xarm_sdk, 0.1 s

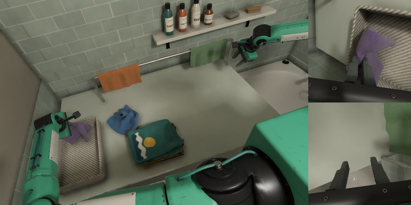R 688 -237 185, 43 9 -90, 90 -5 43, 44. L 622 706 150, 56 1 -83, -83 -1 -56, 7. Base. Camera 4 368 820, 66 -10 -74, -29 -95 -13
right.set_servo_cartesian([687.9, -237.0, 184.6, 154.7, -6.1, 89.7])
right.set_gripper_position(342)
left.set_servo_cartesian([621.5, 706.4, 150.0, -145.8, 0.1, -89.6])
left.set_gripper_position(58)
base.move(0.0, 0.0, 0.0)

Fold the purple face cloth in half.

right.set_servo_cartesian([687.8, -237.1, 184.7, 154.7, -6.2, 89.7])
left.set_servo_cartesian([621.6, 706.4, 150.5, -145.7, 0.2, -89.6])
left.set_gripper_position(37)
base.move(0.1, -0.1, 0.0)
